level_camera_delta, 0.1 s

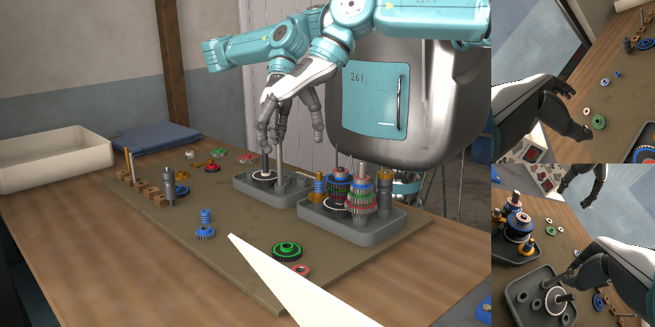R 54 270 898, -1 100 -1, -50 -1 -87, 2, tips 15 33 124, 16 57 125, 7 44 63. L 65 214 692, 0 100 1, 95 -1 32, 79, tips 15 0 124, 24 -94 125, 6 -94 125. Base. Camera 1227, -2 34 94, 100 6 0

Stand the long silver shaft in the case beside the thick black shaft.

R500505500500500500498t502513496i502488495m500500500 L500500500t500500500i500500501m500500500 B500500500
